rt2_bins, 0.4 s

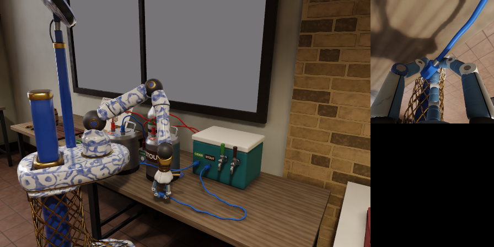R 338 -219 54, -1 13 -99, -73 -68 -9, 22, tips 0 -16 149, 16 12 147, -15 15 147. Base. Camera -65 -1329 752, 41 87 -26, 91 -42 1

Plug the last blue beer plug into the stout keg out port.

0 149 165 155 171 74 188 243 128 128 128 128 128 128 128 128 128 128 128 128
